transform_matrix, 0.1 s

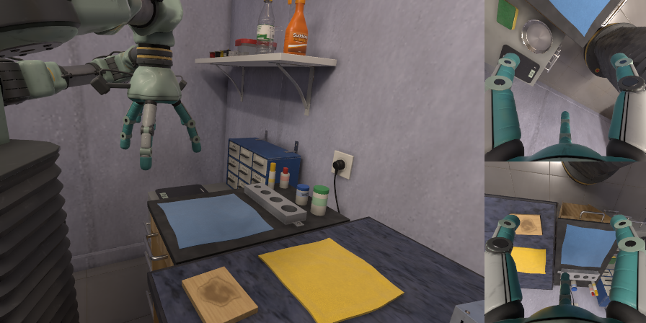R 449 8 388, 0 0 -100, 0 100 0, 142, tips 0 -82 147, 71 41 147, -71 41 147. L 381 355 383, 0 0 -100, 0 -100 0, 142, tips 0 82 147, 71 -41 147, -71 -41 147. Base. Camera 563 -522 529, 9 95 -28, 100 -8 7
right matrix: -1.000 0.002 0.000 0.449 0.002 1.000 -0.002 0.008 0.000 -0.002 -1.000 0.388; gripper: 0.142; thumb: 0.000 -0.082 0.147; index: 0.071 0.041 0.147; middle: -0.071 0.041 0.147
left matrix: 1.000 0.001 0.002 0.381 0.001 -1.000 -0.003 0.355 0.002 0.003 -1.000 0.383; gripper: 0.142; thumb: 0.000 0.082 0.147; index: 0.071 -0.041 0.147; middle: -0.071 -0.041 0.147
base: 0.000 0.000 0.000

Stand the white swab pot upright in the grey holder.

right matrix: -1.000 0.003 -0.002 0.453 0.003 1.000 0.000 0.008 0.002 0.000 -1.000 0.387
left matrix: 1.000 0.000 -0.001 0.384 0.000 -1.000 -0.001 0.354 -0.001 0.001 -1.000 0.382
base: 0.020 0.002 -0.076
